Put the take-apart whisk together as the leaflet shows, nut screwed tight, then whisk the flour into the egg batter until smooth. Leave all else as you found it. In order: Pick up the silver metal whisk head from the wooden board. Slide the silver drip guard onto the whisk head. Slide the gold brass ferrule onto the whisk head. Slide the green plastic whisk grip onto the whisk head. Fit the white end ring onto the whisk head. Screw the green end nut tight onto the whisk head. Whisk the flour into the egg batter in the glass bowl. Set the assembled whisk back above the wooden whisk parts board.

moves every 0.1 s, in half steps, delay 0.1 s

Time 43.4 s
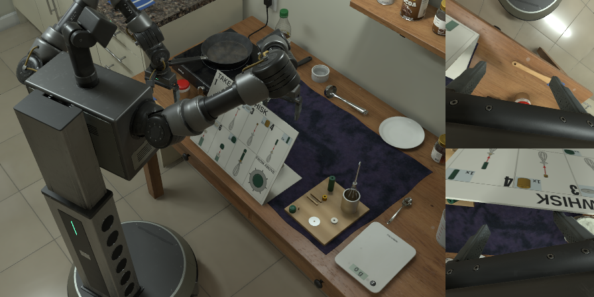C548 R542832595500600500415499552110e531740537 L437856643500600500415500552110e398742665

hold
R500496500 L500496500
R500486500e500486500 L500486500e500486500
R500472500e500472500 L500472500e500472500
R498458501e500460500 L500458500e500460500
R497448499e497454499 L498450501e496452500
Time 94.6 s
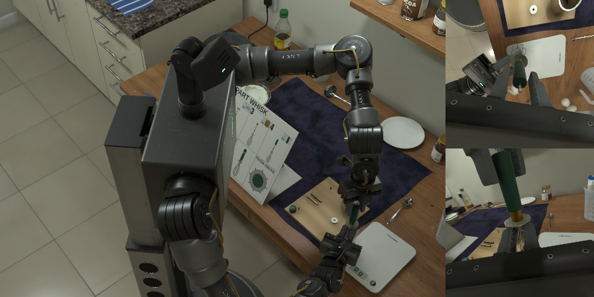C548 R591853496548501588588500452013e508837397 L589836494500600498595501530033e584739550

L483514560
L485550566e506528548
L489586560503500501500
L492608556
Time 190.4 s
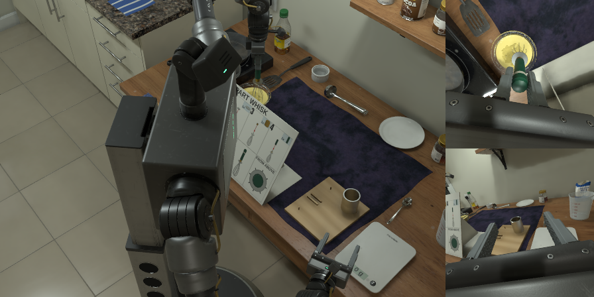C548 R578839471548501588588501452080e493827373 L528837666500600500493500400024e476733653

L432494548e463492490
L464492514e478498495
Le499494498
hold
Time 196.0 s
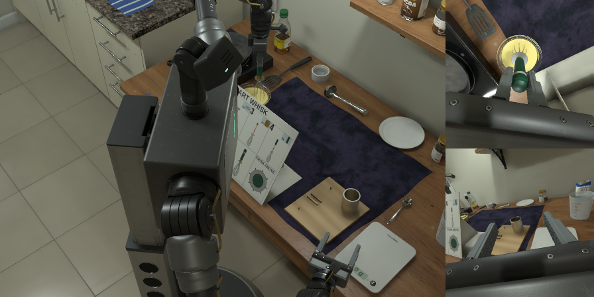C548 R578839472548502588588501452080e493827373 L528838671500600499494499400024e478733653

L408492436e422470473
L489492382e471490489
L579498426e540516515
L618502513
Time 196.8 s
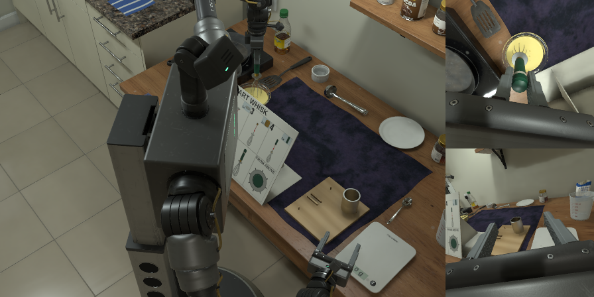C548 R578839472548501588588500452080e493827373 L519838674501600499494499400024e473730652

L472494394e459486486
L565496405e529516511
L608502496e573532527
L585506583e570532524
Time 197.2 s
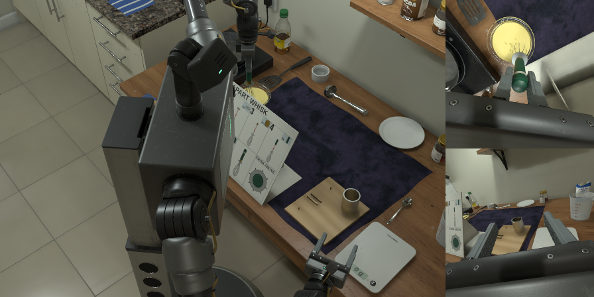C548 R577839471548501588588500452080e493827373 L521836658502600501493501400024e469729651

L490504605e512502503
L403498563e449476483
L392492469e420466472
L448492394e445476479
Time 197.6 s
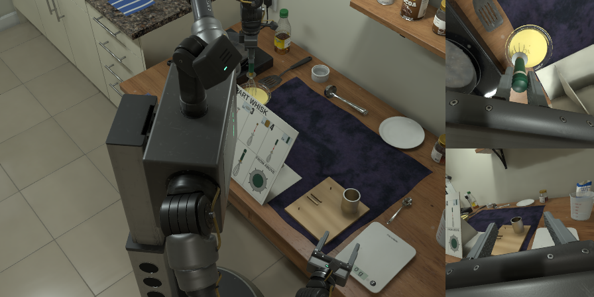C548 R577839472548501588588500452080e493827373 L517838674501600500494500400024e474731652

L548496406e518506505
L615500473e576532528
L591506562e572532525
L514506614e533512510
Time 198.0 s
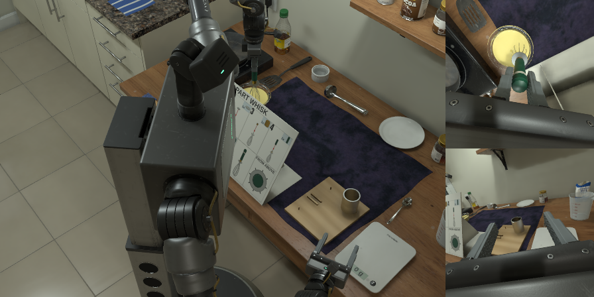C548 R578839471548501588588501452080e493827373 L528837664500600500493500400024e477733653

L419498573e457482486
L379492488
L436492410
L527494387
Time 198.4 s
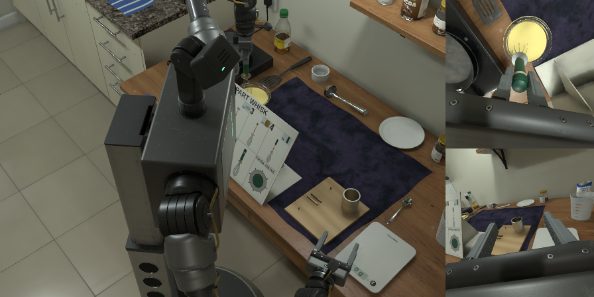C548 R577839472548501588588500452080e493827373 L512837670501600500494501400024e469730651

L595500458
L598506548
L528506593
L447500583e478496495
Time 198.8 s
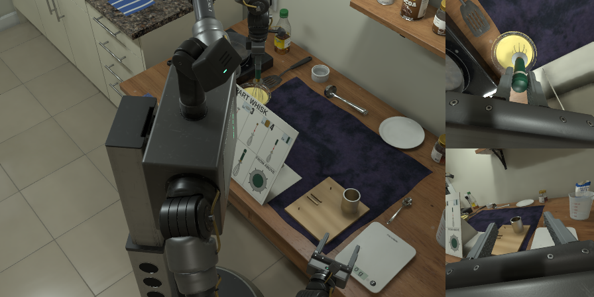C548 R578839471548501588588501452080e493827373 L528837666501600500493500400024e476731653

L432492548
hold
L497498499
hold
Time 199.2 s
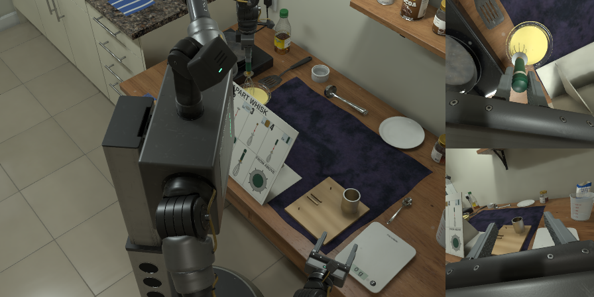C548 R576839471548501588588500452080e493827373 L518836674502600500494500400024e473731652

hold
hold
hold
hold
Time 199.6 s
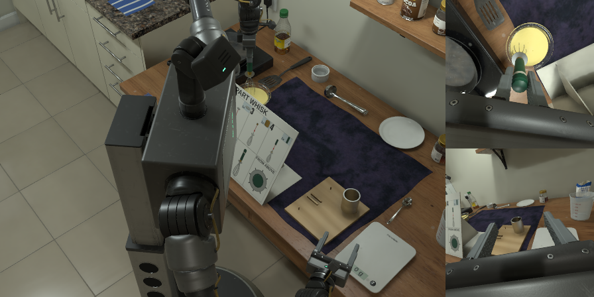C548 R577839472548501588588500452080e493827373 L518837674501600500494500400024e473731652

hold
hold
hold
hold
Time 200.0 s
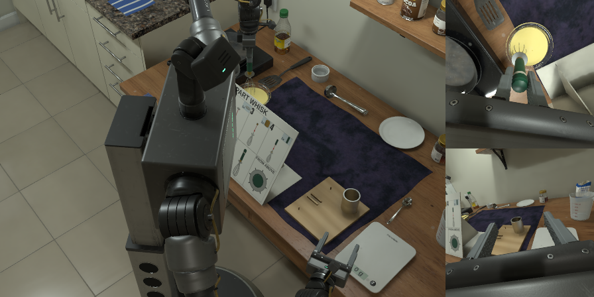C548 R577839472548501588588500452080e493827373 L519837674501600500494500400024e473731652

hold
hold
L502498499
L484500474
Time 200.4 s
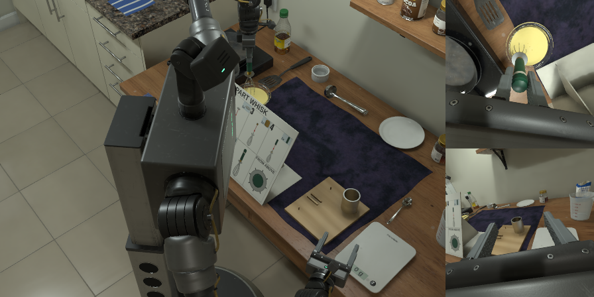C548 R577839472548501588588500452080e493827373 L519837674501600500494500400024e473731652

L452500432
L475498408
L555496416
L602498483
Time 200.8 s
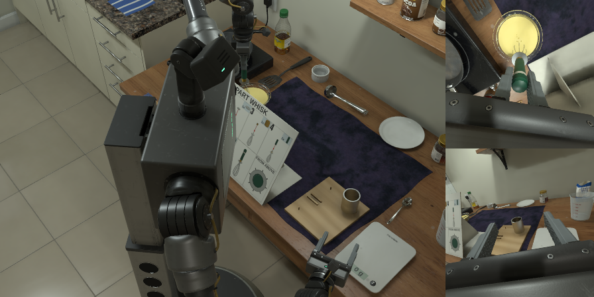C548 R576839471548501588588500452080e493827373 L517836660502600501494501400024e470729651

L586504575e563536524
L507504609
L413500570
L385494483
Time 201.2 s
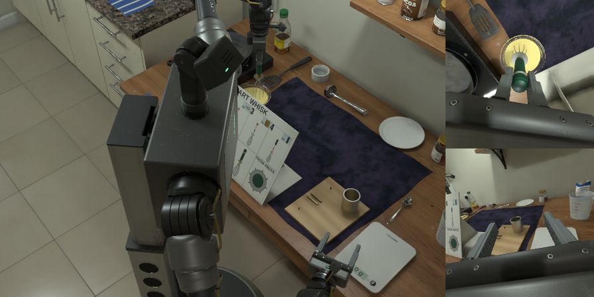C548 R578839472548502588588501452080e493827373 L525838673500600499494499400024e478733653

L441492397
L536494394e503508503
L612500467
L601504556498500501500
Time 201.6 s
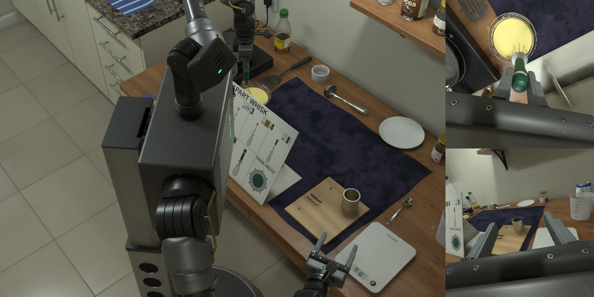C548 R576839471548501588588500452080e493827373 L518836659502600501494501400024e468728650

L517506611
L428500585
L379492495e420466472
L425492415e430474474
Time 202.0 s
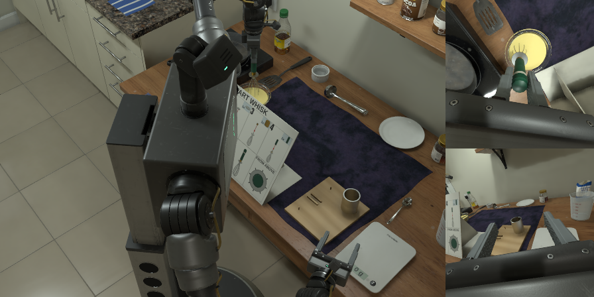C548 R577839472548501588588500452080e493827373 L519838674501600500494500400024e476731653

L524496386e495500498
L596500446e560524521
L606504547e578536529
L542504604
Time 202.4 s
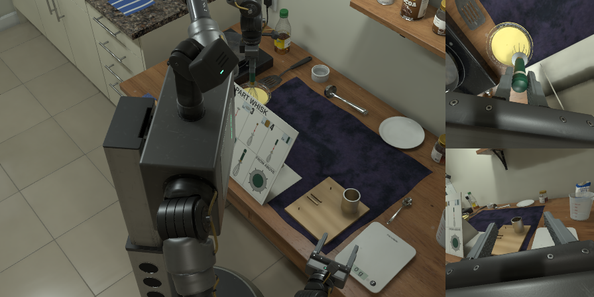C548 R577839471548501588588500452080e493827373 L524837660501600501493501400024e472730651

L439500593
L386496520
L412492421e424468472
L499494389e476492491
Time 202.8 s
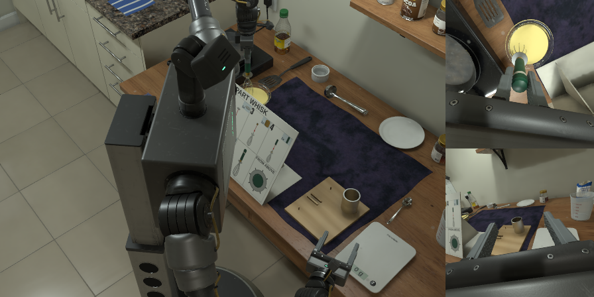C548 R577839472548501588588500452080e493827373 L514837672502600500494500400024e472729651

L591498433e550524519
L609504519
L556506600
L465502603
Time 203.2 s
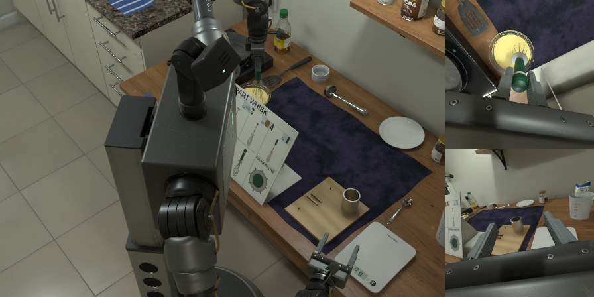C548 R578839472548501588588501452080e493827373 L528838667501600500494500400024e478732653

L388494533e433472477
L399492446
L484494386
L572498415
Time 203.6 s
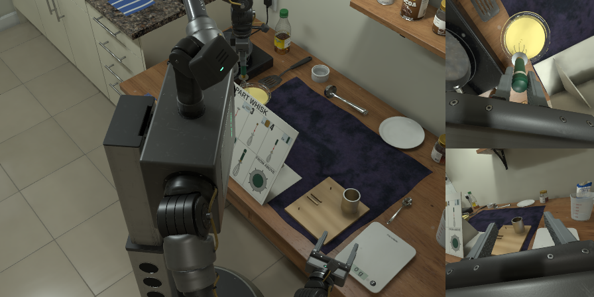C548 R576838471548501588588500452080e493827373 L513837663502600501494501400024e467728650

L617502507
L572504584
L476504607e501506502
L402498555e444480483
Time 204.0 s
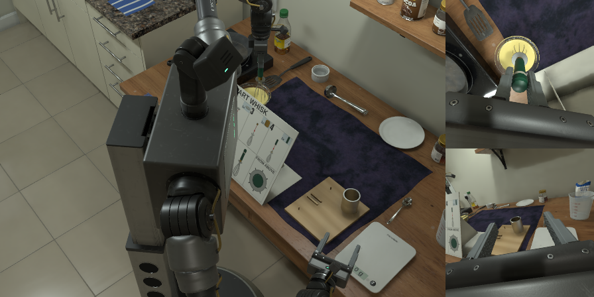C548 R578839472548502588588501452080e493827373 L528838669501600500494500400024e478732653

L389492457e419466470
L460492395e454476481
L562496402e524510509
L610500482
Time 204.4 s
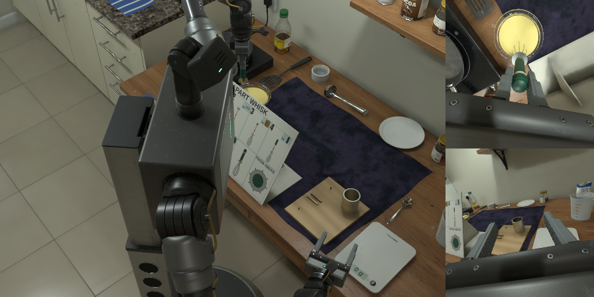C548 R576838471548501588588500452080e493827373 L514836661502600501494501400024e467727649

L585506578
L502504608
L407498566e451480484
L387494482
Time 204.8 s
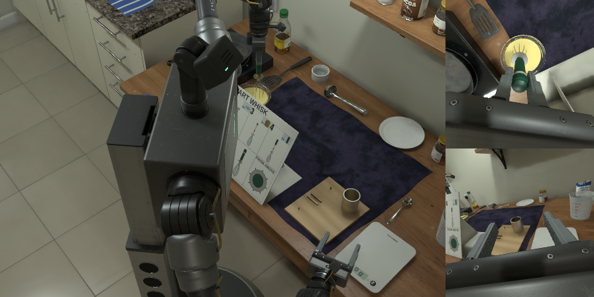C548 R578839472548502588588501452080e493827373 L525838673501600500494500400024e478732653

L444494398
L540496397
L611500468
L597504555e570538526
